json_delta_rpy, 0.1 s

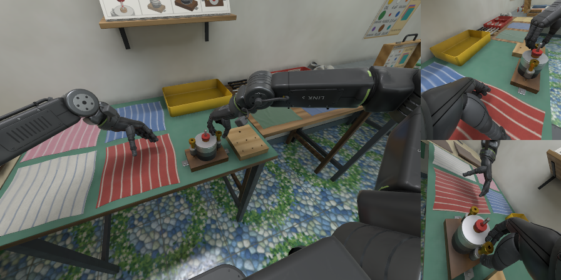R 485 -188 108, 0 0 -100, 78 62 0, 24, tips 12 21 105, 20 57 105, 6 58 105, -8 33 55, -18 32 50. L 536 51 85, -52 -23 -83, -72 63 28, 81, tips 13 10 103, 18 -89 104, 3 -90 105, -11 -90 102, -24 -88 86. Base. Head -20 45. Camera 130 -28 467, 66 -24 -71, -34 -94 0

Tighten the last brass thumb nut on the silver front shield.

{"right": {"grip": 0.26, "thumb": {"thumb_x": 1.1, "thumb_y": 3.7, "thumb_z": 0.8}, "index": {"index_x": -0.2, "index_y": -3.0, "index_z": -0.2}, "middle": {"middle_x": 0.0, "middle_y": -2.9, "middle_z": 0.0}}}
